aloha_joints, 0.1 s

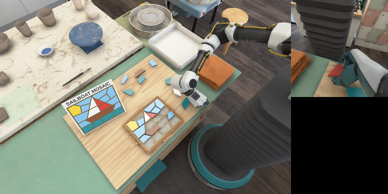R joints -26 62 108 101 -89 -68, 145 -354 34, -50 4 -87, 4 100 2, 34, tips 15 13 124, 15 80 125, 6 43 74, -10 40 66, -21 39 59. Torso joints 460. Base. Camera 701 -212 924, -32 -37 -87, -74 68 -1
[-0.448, 1.080, 1.881, 1.764, -1.553, -1.194, 0.35, 0.015, 0.013, 0.124, 0.015, 0.080, 0.125, 0.006, 0.043, 0.074, -0.010, 0.040, 0.066, -0.021, 0.039, 0.059, 0.460, 0.000, 0.000, 0.000]

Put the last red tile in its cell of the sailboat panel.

[-0.433, 1.047, 1.872, 1.730, -1.577, -1.195, 0.30, 0.015, 0.016, 0.124, 0.015, 0.075, 0.125, 0.006, 0.043, 0.074, -0.010, 0.040, 0.066, -0.021, 0.039, 0.059, 0.460, 0.000, 0.000, 0.000]
